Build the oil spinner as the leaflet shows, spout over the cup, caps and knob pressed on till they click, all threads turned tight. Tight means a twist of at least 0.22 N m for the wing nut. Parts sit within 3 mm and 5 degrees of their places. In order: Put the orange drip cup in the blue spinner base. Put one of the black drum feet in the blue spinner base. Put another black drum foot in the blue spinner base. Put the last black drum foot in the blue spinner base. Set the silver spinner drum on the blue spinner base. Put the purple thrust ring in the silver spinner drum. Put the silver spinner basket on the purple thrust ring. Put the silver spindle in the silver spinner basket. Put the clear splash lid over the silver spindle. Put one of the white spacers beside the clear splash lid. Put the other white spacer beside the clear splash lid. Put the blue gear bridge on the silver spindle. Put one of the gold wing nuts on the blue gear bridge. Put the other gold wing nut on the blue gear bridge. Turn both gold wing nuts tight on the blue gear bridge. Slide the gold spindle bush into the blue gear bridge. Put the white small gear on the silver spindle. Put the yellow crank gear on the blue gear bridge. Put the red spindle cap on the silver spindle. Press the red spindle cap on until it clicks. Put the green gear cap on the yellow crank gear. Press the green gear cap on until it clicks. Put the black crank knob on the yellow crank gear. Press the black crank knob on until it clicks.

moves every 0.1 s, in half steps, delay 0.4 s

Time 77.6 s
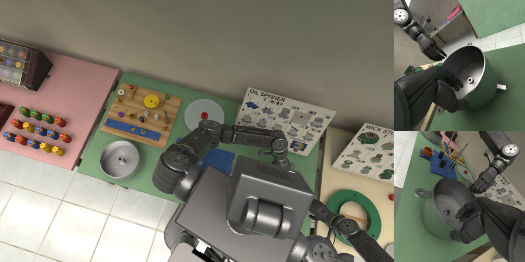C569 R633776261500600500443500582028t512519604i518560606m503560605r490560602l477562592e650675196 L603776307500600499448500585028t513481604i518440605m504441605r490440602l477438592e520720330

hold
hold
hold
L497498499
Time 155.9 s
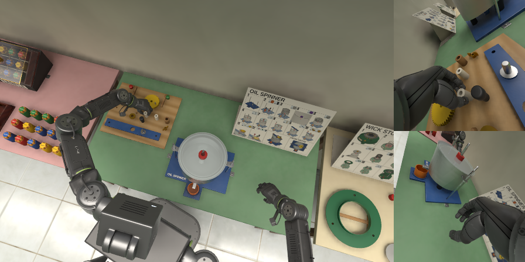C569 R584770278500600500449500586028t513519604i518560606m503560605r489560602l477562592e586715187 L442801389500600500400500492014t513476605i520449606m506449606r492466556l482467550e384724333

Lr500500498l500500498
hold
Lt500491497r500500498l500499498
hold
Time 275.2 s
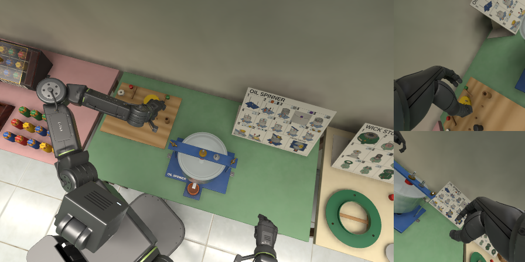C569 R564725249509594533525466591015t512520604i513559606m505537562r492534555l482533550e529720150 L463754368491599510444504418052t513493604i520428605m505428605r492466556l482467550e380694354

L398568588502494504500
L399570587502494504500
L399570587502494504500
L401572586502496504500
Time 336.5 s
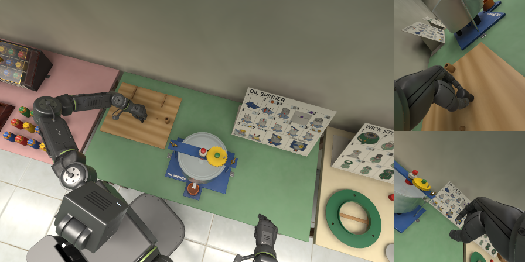C569 R564725249509594533525466591015t512520604i513559606m505537562r492534555l482533550e530720150 L437800380500600501400500510010t512478604i513447605m506463561r492466554l482467549e364717348

L504418495
L513394491m500500497r500500498l500500498
L538388474
L564392458
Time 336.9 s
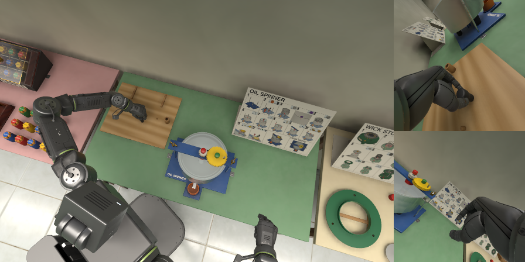C569 R564725250509594533525466591015t512520604i513559606m505537562r492534555l482533550e530720150 L437798380500600500400500510010t513478604i513448605m506463557r492466551l483467546e362717347

L586402444m500499498r500499498l500499499
L596408438
L600410434
L602412433
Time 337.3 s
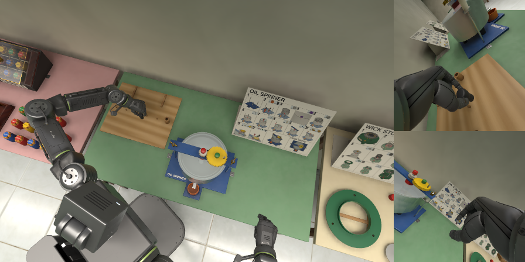C569 R564725249509594533525466591015t512520604i513559606m505537562r492534555l482533550e530720150 L442781377500600501400500510010t513478604i513448605m506463554r492466550l482467545e359715345

L604412432
L604412432r500499499l500499499
L606416431
L605418429499500498500e593452536
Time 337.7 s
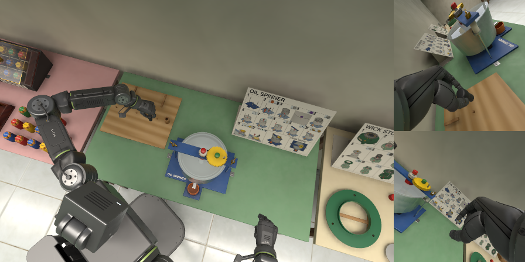C569 R564725250509594533525466591015t512520604i513559606m505537562r492534555l482533550e530720151 L456769368499600500400499510010t513478604i513448605m506462553r492465548l482466544e363713348

L608424427e600446532
L610428426e606444526
L614434424e618444520
L615438423e620444512
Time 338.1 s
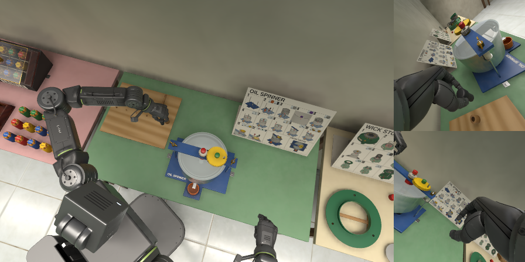C569 R564725249509594533525466591015t512520604i513559606m505537562r492534555l482533550e530720150 L475753356499600500400499510010t513478604i513448605m506462553r492465547l482465543e378706355

L617444422e629446502
L619450421e630448492
L619456421e633456484
L621462420e634460474
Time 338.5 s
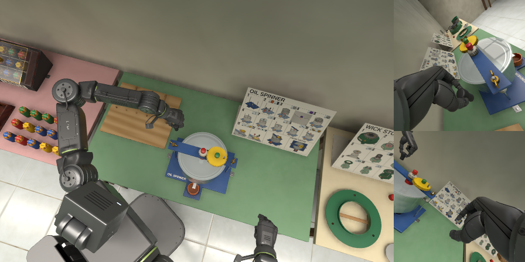C569 R564725249509594533525466591015t512520604i513559606m505537562r492534555l482533550e530720150 L493743345499600500400499510010t513478604i513448605m506462553r492465547l482465543e396697359

L621464420e633464464
L622466419e633470455
L619468421e626476447
L611472428e617484443
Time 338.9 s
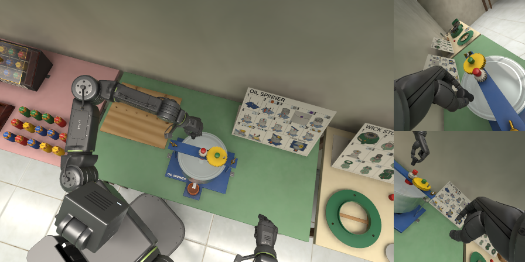C569 R565725249509594533525466591015t512520604i513559606m505537562r492534555l482533550e530720150 L512735332499600500401499510010t513478604i513448605m506462553r492465547l482465543e417689357

L589484442e592494452
L564500458e567502463
L535522476
L515538490
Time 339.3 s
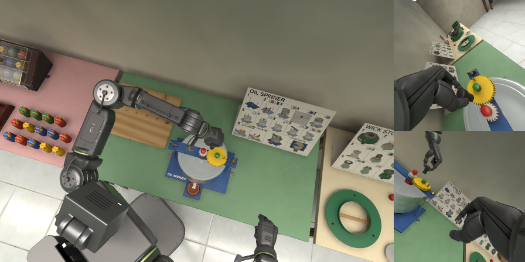C569 R565725249509594533526466591015t512520604i513559606m505537562r492534555l482533550e529720150 L531730319499600500401499510010t513478604i513448605m506462553r492465547l482465543e438685349

L504534498
L498520501499500498500
hold
L497502499499500498500
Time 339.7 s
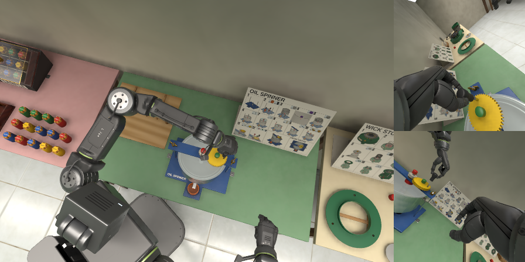C569 R565725249509594533525466591015t512520604i513559606m505537562r492534555l482533550e530720150 L540732314499600500400499510010t513478604i513448605m506462553r492465547l482465543e446685344

hold
hold
L496502502
L498506501
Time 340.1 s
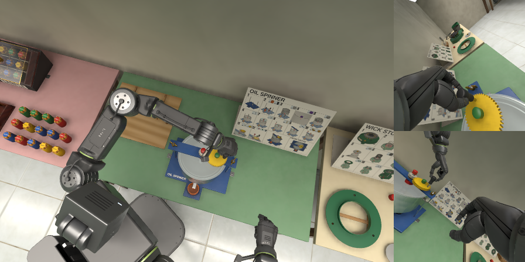C569 R565725249509594533525466591015t512520604i513559606m505537562r492534555l482533550e530720150 L540735314500600500400500510010t513478604i513448605m506462553r492465547l482465543e447687345

L498512501
L497516499
L496520500
L496524500501500502500
L496522500
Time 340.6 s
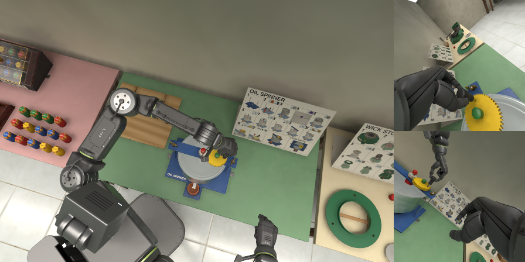C569 R565725249509594533525466591015t512520604i513559606m505537562r492534555l482533550e530720150 L540735314500600500400500510010t513478604i513448605m506462553r492465547l482465543e447687345

L497518499
L497512499
hold
hold
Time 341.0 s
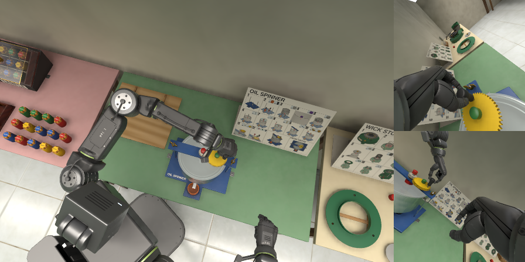C569 R565725249509594533525466591015t512520604i513559606m505537562r492534555l482533550e530720150 L540739314500600500400500510010t513478604i513448605m506462553r492465547l482465543e447689345

hold
hold
L498498501t502486496i502513496
L498496501t501495499i501505499
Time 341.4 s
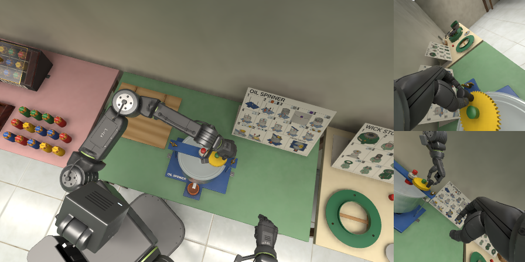C569 R565725249509594533525466591015t512520604i513559606m505537562r492534555l482533550e530720150 L540741314499600500400499510010t513477604i513447605m506462553r492465547l482465543e448689345

Lt500501500i500499500
L496494500t500501500i500499500
L496482500t500502500i500498500
L496472500t500502500i500498500
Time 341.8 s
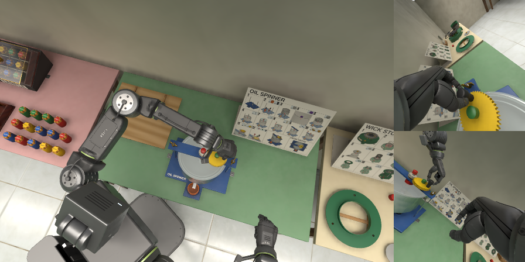C569 R565725249509594533525466591015t512520604i513559606m505537562r492534555l482533550e530720150 L540741314499600500400499510011t513478604i513447605m506462553r492465547l482465543e448690345

L502466499t500506500i500494500m500500501r500500501l500500501e502484492
L508468498t500505500i500493500m500501505r500501504l500501503
L523478496t500503500m500502506r500501503
L535490497m500501506r500501506l500501504
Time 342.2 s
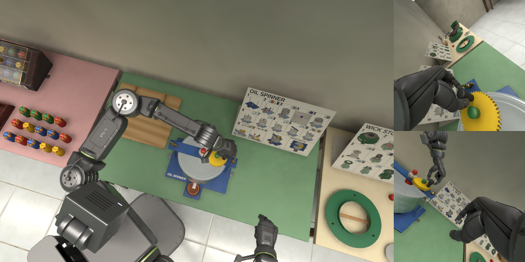C569 R565725249509594533525466591015t512520604i513559606m505537562r492534555l482533550e530720150 L540739314499600500400499510014t513480604i513444606m506462553r492465547l482465543e448689345

L530502497m499500505
L518512499l501501503
L504518500r500500502l501501503
L497520499m500500501l500500501
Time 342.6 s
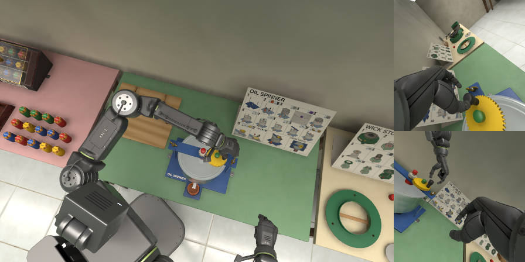C569 R564725249509594533525466591015t512520604i513559606m505537562r492534555l482533550e529720150 L543735314499600500401499510021t513484604i513438606m506464558r492466551l482466546e450687343

L496520500l500500501
L496522500
L496522502
L496518502t500504501
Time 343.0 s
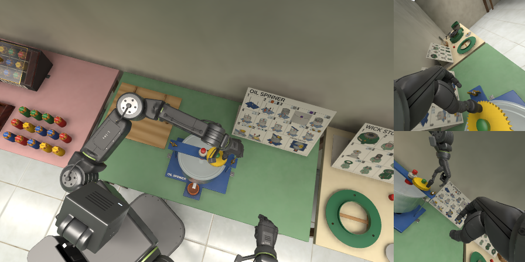C569 R565725249509594533525466591015t512520604i513559606m505537562r492534555l482533550e529720150 L546737313499600500400499510020t513483604i513437606m505464562r492466555l482467550e452689342

L498508501t500506502
L498496501t500507502
L498484501t500508502
L496474502t500508502
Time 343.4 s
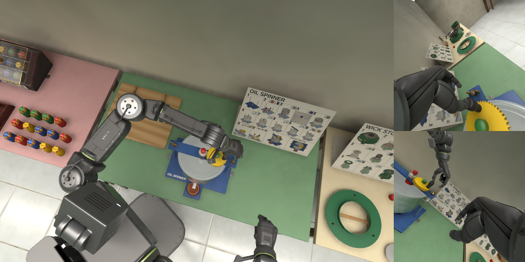C569 R564725249509594533525466590015t512520604i513559606m505537562r492534555l482533550e530720150 L546738313499600500400499510016t513479603i513437606m505464562r492466555l482467550e453690342

Lt500507501
L493482499t500501500
Lt500497499
L497496499t500496499
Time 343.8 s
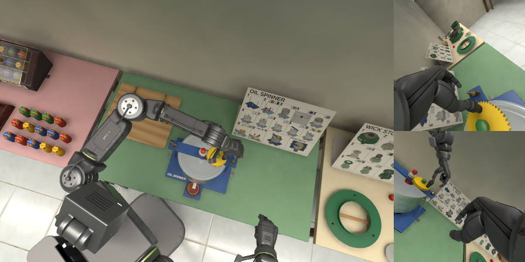C569 R565725249509594533525466591015t512520604i513559606m505537562r492534555l482533550e530720150 L546737313499600500401499510023t512486605i513437606m505464562r492466555l482467550e452689342

hold
hold
hold
L496498500
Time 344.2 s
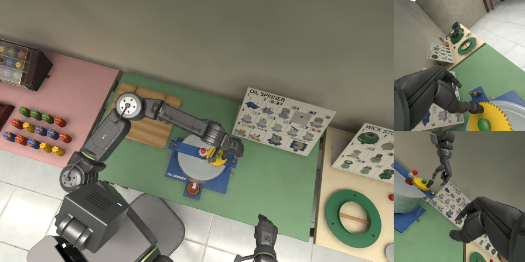C569 R564725249509594533525466591015t512520604i513559606m505537562r492534555l482533550e529720150 L546734313499600500400499510022t513485605i513437606m505464562r492466555l482467550e452688342

L494498501
hold
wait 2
L496478500t500503500i500497500e499486494
L492460502t500508500i500492500
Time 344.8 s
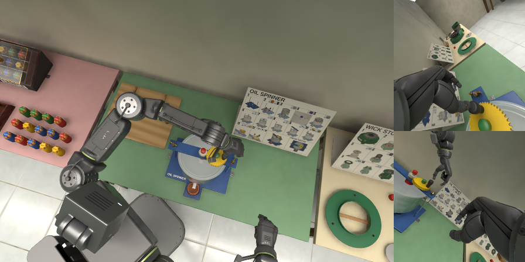C569 R565725249509594533525466591015t512520604i513559606m505537562r492534555l482533550e529720150 L546734313499600500400499510021t513484605i513437606m505464562r492466555l482467550e452688342

L478446510t500512500i500488500
L458442519t500510500
L430440531
L405438543
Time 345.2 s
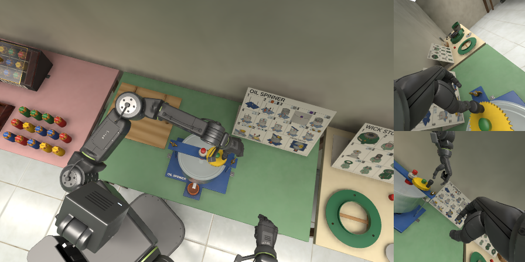C569 R565725249509594533525466591015t512520604i513559606m505537562r492534555l482533550e529720150 L545732314499600500400499510025t513487605i513434606m505464562r492466555l482467550e451687341

L391438551e400476541
L388440550e397478536
L404450541
L426462531
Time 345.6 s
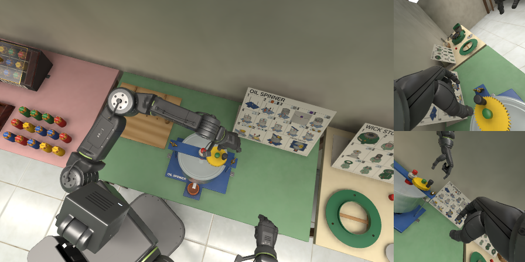C569 R565725249509594533525466591015t512520604i513559606m505537562r492534555l482533550e530720150 L537723318500600500400500510040t512496605i513425606m505464562r492466555l482467550e443683345

L454476521
hold
L489494504
hold
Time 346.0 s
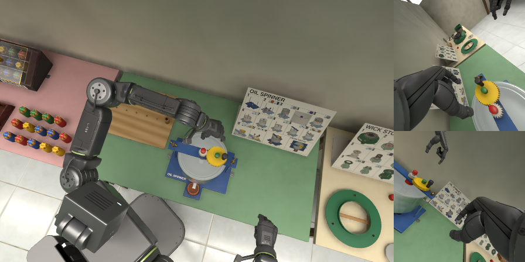C569 R564725249509594533525466591015t512520604i513559606m505537562r492534555l482533550e529720150 L522715325500600500400500510040t513497605i513425606m505464562r492466555l482467550e428680351

hold
hold
hold
hold
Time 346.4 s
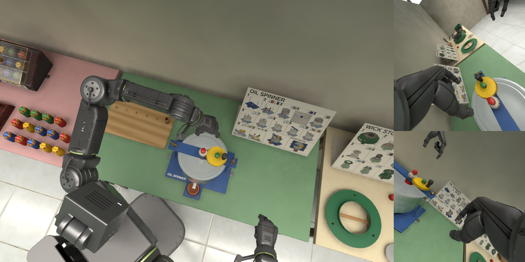C569 R565725249509594533525466591015t512520604i513559606m505537562r492534555l482533550e530720150 L519713326500600500401500510040t513497605i513425606m505464562r492466555l482467550e425680351

hold
hold
hold
hold
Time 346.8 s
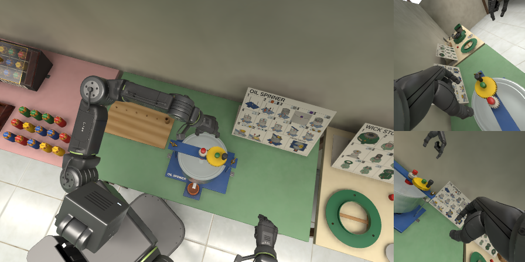C569 R565725249509594533525466591015t512520604i513559606m505537562r492534555l482533550e530720150 L519713326499600500401499510040t513497605i513425606m505464562r492466555l482467550e425680351

hold
hold
hold
hold
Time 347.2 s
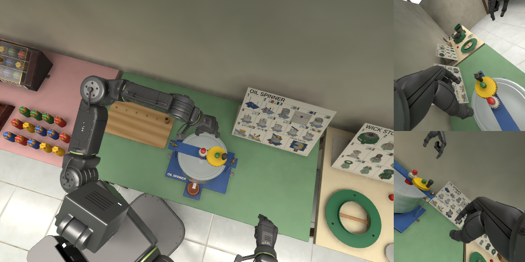C569 R565725249509594533525466591015t512520604i513559606m505537562r492534555l482533550e530720150 L519713326499600500401499510040t513497605i513425606m505464562r492466555l482467550e425680351

done
